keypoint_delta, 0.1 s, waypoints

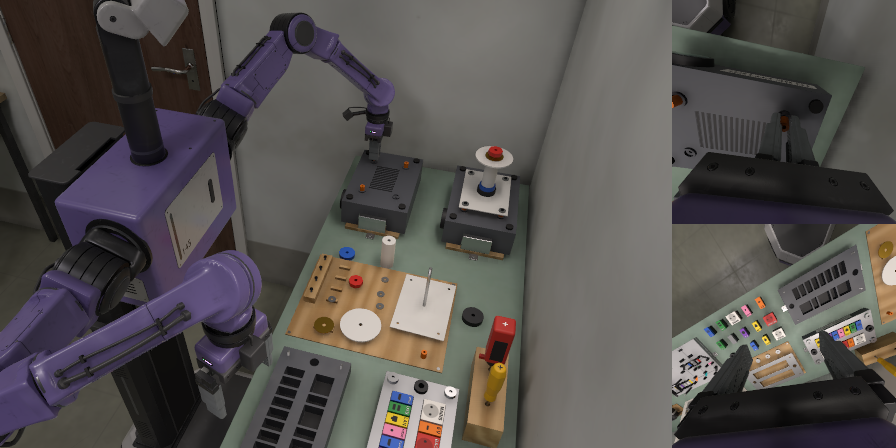R -133 719 460, 0 100 0, 55 0 83, 94. L 128 974 1420, 0 100 0, 28 0 96, 13. Base. Camera 1092, 1 66 75, 100 -1 0

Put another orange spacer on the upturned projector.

R500500500500501500499501500 L499510500498500489504500513 B500500500
